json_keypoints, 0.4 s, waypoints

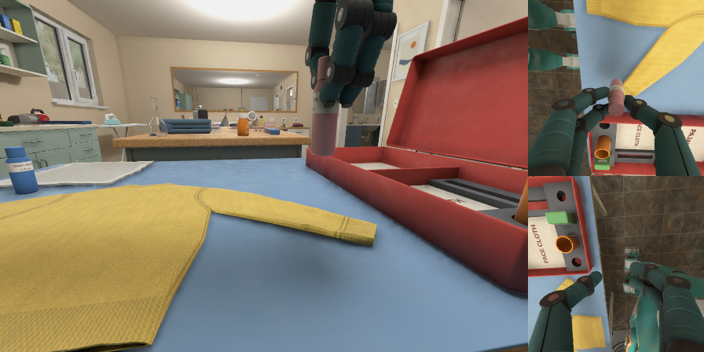R 203 -326 240, 0 0 -100, -100 0 0, 39, tips 0 -28 145, 12 27 147, -12 27 147. L 383 -104 174, 0 0 -100, 100 1 0, 10, tips 0 17 145, 12 -16 146, -12 -4 146. Base. Head -8 15. Camera 186 -12 146, 96 -14 -26, -14 -99 0
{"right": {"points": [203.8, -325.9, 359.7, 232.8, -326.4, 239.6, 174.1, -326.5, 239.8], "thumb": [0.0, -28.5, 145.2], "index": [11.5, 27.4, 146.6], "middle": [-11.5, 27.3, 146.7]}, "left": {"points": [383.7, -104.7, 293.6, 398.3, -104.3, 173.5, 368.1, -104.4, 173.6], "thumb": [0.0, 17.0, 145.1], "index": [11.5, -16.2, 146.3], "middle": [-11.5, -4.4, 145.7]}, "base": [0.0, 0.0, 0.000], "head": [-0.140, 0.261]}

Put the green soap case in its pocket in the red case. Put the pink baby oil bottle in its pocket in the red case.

{"right": {"points": [203.5, -327.6, 359.3, 232.6, -327.8, 239.2, 173.7, -328.0, 239.4], "thumb": [0.0, -28.1, 145.2], "index": [11.5, 27.5, 146.6], "middle": [-11.5, 27.4, 146.7]}, "left": {"points": [383.8, -106.1, 293.5, 393.4, -105.5, 173.4, 373.4, -105.6, 173.5], "thumb": [0.0, 10.5, 142.8], "index": [11.5, -4.7, 141.7], "middle": [-11.5, -4.0, 145.6]}, "base": [-7.3, -58.8, -0.001]}
